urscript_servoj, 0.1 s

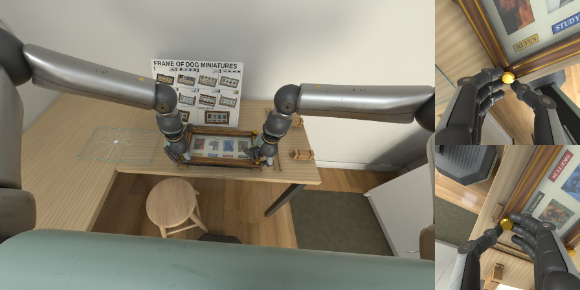R joints 92 34 -108 108 -72 -4 130, 484 -146 55, 2 3 -100, 84 55 3, 15, tips 0 -17 145, 23 13 146, 0 16 147, -23 13 145. L joints 106 32 -127 113 -61 1 -133, 467 181 56, 1 3 -100, -50 -87 -3, 12, tips 0 14 144, 23 -16 146, 0 -15 146, -23 -11 145. Torso joints 709. Base. Head 4 54. Camera 127 5 646, 58 4 -82, 7 -100 0
servoj([1.6109, 0.5952, -1.8791, 1.8824, -1.2543, -0.0709, 2.2655]) # right
rq_move(225) # right
set_thumb([0.000, -0.017, 0.145]) # right
set_index([0.023, 0.013, 0.146]) # right
set_middle([0.000, 0.016, 0.147]) # right
set_ring([-0.023, 0.013, 0.145]) # right
servoj([1.8516, 0.5578, -2.2144, 1.9770, -1.0562, 0.0137, -2.3133]) # left
rq_move(231) # left
set_thumb([0.000, 0.014, 0.144]) # left
set_index([0.023, -0.016, 0.146]) # left
set_middle([0.000, -0.015, 0.146]) # left
set_ring([-0.023, -0.011, 0.145]) # left
set_torso([0.709])
set_base([0.000, 0.000, 0.0000])
set_head([0.0704, 0.9508])

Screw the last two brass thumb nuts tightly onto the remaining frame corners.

servoj([1.5777, 0.5977, -1.8326, 1.8874, -1.3008, -0.0949, 2.7599]) # right
rq_move(254) # right
set_thumb([0.000, -0.009, 0.143]) # right
set_index([0.023, 0.010, 0.145]) # right
set_middle([0.000, 0.009, 0.145]) # right
servoj([1.8914, 0.5533, -2.2729, 1.9830, -0.9911, 0.0235, -2.7961]) # left
rq_move(255) # left
set_thumb([0.000, 0.009, 0.142]) # left
set_index([0.023, -0.009, 0.144]) # left
set_middle([0.000, -0.010, 0.144]) # left
set_ring([-0.023, -0.010, 0.145]) # left
set_base([0.000, 0.000, -0.0002])
set_head([0.0684, 0.9495])
